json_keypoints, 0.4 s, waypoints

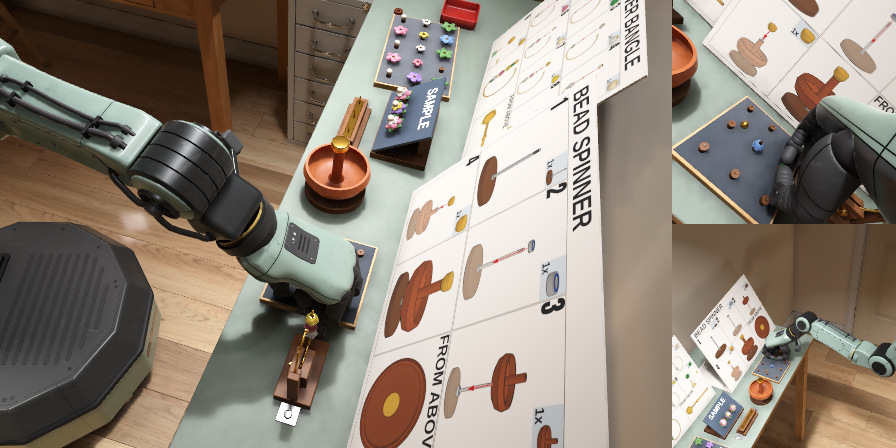R 669 -282 17, 0 0 -100, 99 -17 0, 0, tips 22 43 129, 25 66 131, 8 52 89, -13 48 79. Camera 641 -599 598, 9 60 -80, 100 -4 8
{"arm": {"points": [668.7, -282.1, 137.1, 659.0, -280.8, 17.1, 678.7, -284.1, 17.1], "thumb": [22.0, 43.2, 128.5], "index": [24.6, 66.4, 131.0], "middle": [8.3, 52.4, 88.8], "ring": [-13.5, 48.4, 79.2]}}

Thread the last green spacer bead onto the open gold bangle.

{"arm": {"points": [668.7, -282.3, 142.2, 659.0, -281.0, 22.2, 678.7, -284.4, 22.2], "thumb": [22.4, 46.2, 127.3], "index": [25.1, 64.3, 129.7], "middle": [8.4, 52.5, 82.5], "ring": [-13.5, 48.5, 73.1]}}
